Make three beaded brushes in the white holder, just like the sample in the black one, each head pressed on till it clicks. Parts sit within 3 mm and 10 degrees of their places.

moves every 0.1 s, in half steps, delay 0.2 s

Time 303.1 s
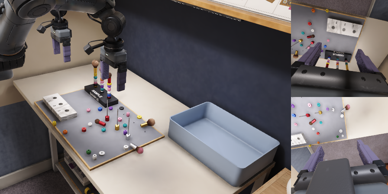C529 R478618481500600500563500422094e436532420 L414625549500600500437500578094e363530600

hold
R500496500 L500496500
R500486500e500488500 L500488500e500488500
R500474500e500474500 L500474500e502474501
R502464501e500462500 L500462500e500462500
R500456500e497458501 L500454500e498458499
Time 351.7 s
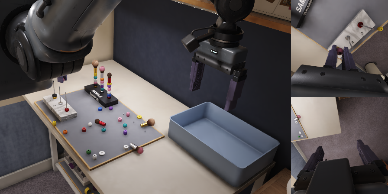C529 R543578395500600500563500422094e502492333 L407659562500600499464500407019e346554552

L466496511
L488500505
hold
hold
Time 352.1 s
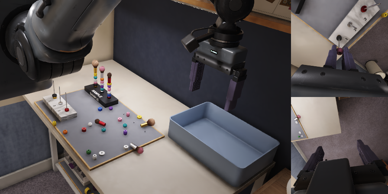C529 R543578395500600500563500422094e502492333 L397657566500600499464499407019e336553546

hold
L498514499
L498528499502500501500
L500530500
L500526500
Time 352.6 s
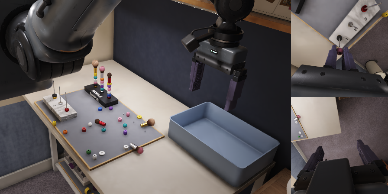C529 R543578395500600500563500422094e502492333 L397659566500600500464500407019e337553547

L499534502
L498548499
L500562500
L502568501e540516519
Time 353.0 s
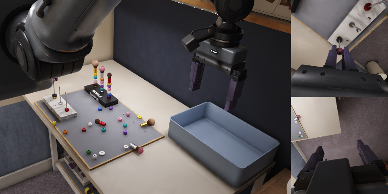C529 R543578395500600500563500422094e502492333 L396667566500600500464500407019e340555548

L500560500e534510516
L502542501501500498519
L498522499
L498508499
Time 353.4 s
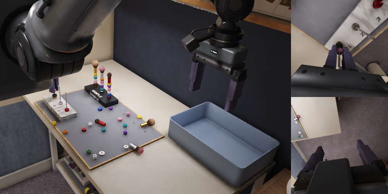C529 R543578395500600500563500422094e502492333 L397679566500600500464500407019e346557551

hold
hold
hold
hold
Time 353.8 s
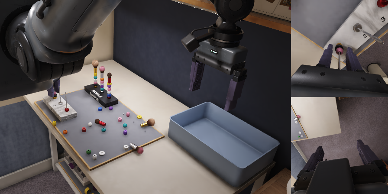C529 R543578395500600500563500422094e502492333 L397682566500600500464500407038e347558552

hold
L500476500
L500452500
L499426502
L504410497499498502500
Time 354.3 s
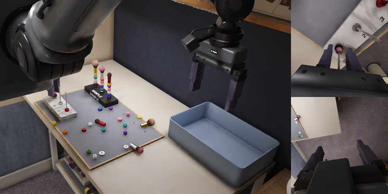C529 R543578395500600500563500422094e502492333 L397680566500600500464500407038e346557551

L523418483499496502500
L545438463500492500500
L565462444500488500500
L577480435500486500500
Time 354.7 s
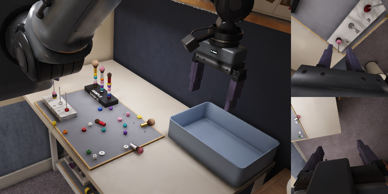C529 R543578395500600500563500422094e502492333 L400661563500600500466500406038e339553548

L583492431500486500500
L584498430499486502500e587498536
L584500430497486501500
L583500431498486499500
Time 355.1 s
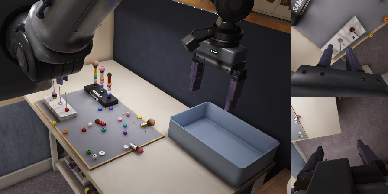C529 R543578395500600500563500422094e502492333 L417657549500600500476500403038e355554555

L579502429500486500500
L584500430500486500500
L584500430500486500500e612508504
L581500430500486500500e612508495
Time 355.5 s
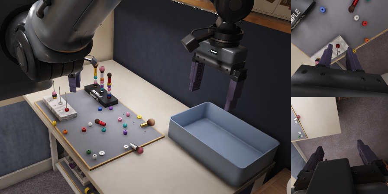C529 R543578395500600500563500422094e502492333 L435657533499600500486500401038e378556559

L580504432500486500500e607512488
L583508431498486499500e605518478
L581514430498486499500e603522470
L580522432501486498500e600522463
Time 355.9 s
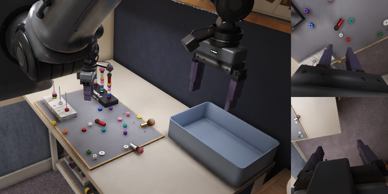C529 R543578395500600500563500422094e502492333 L451657520499600500496500400038e396558557

L577530435501486498500e593530455
L577538435500486500500
L575546438500488500500
L571552441500488500500
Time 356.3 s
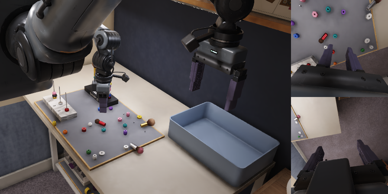C529 R543578395500600500563500422094e502492333 L468662504500600500507500400038e419563549

L568554442501488498500
L565556444499490497500
L551558457498492499500
L534554471500494500500
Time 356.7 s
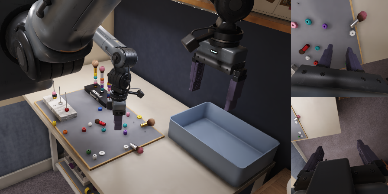C529 R543578395500600500563500422094e502492333 L486675489500600500517500401038e438575531

L517534486
hold
L499502502
hold
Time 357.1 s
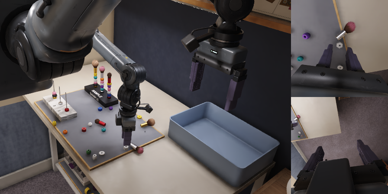C529 R543578395500600500563500422094e502492333 L493684483499600499521500402038e442580524

hold
hold
L499510502500496500500
L500524500501492498500
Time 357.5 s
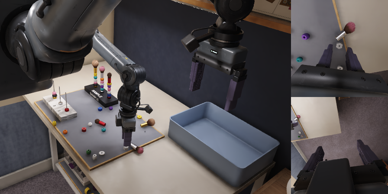C529 R543578395500600500563500422094e502492333 L493684483500600500521500402038e442580524

L501536498501492498500
L500542500500494500500
L500530500
L500514500
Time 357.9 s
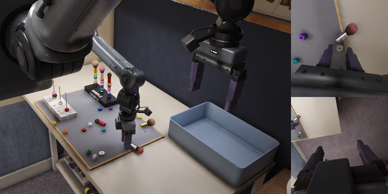C529 R543578395500600500563500422094e502492333 L493689483500600500525500403038e442583522

L500504500
hold
L502500501501500498477
hold
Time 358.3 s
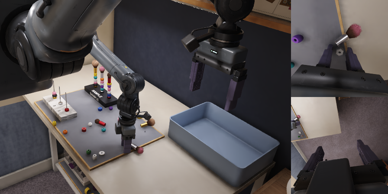C529 R543578395500600500563500422094e502492333 L493694483500600500526500403038e442585521

hold
hold
hold
hold
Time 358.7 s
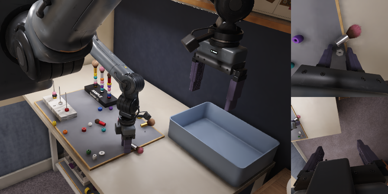C529 R543578395500600500563500422094e502492333 L493694483501600500526500403038e442585521

hold
hold
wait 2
L496484503
L489470508500502500500
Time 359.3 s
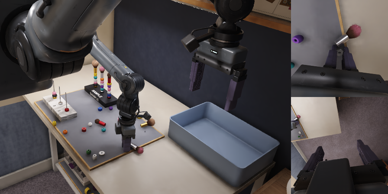C529 R543578395500600500563500422094e502492333 L493694483501600500526500403019e442585521

L470462527499506502500
L448460545499510502500
L434460558500512500500e450460571
L428462561500514500500
